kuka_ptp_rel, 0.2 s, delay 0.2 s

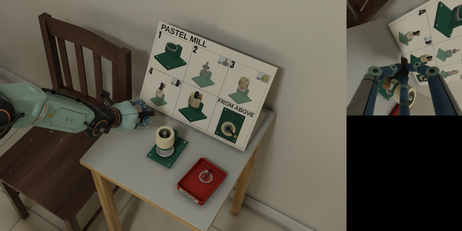R joints -8 19 114 1 -15 46, 601 88 123, 76 11 -64, 53 -68 50, 14, tips 0 -14 145, 13 7 145, -14 8 145. Torso joints 155. Base. Camera 136 -567 1128, 42 46 -79, 74 -67 0

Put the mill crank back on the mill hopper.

PTP_REL {A1 1.44, A2 -0.84, A3 -6.17, A4 1.94, A5 13.16, A6 -11.64}
GRIP(0.0)
